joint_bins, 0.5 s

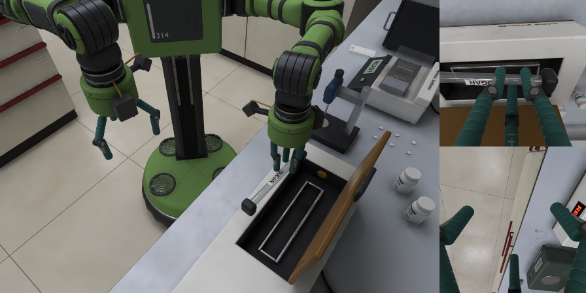R joints 120 16 -107 60 -62 98 -138, 554 -108 268, 0 0 -100, 0 100 0, 102. L joints 104 29 -94 64 94 -96 105, 599 212 182, 7 6 -100, -94 34 -5, 24. Torso joints 697. Camera 974 23 720, -63 8 -77, 13 99 0

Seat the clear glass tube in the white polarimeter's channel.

128 128 128 129 128 128 129 255 109 111 127 73 118 142 103 30 128
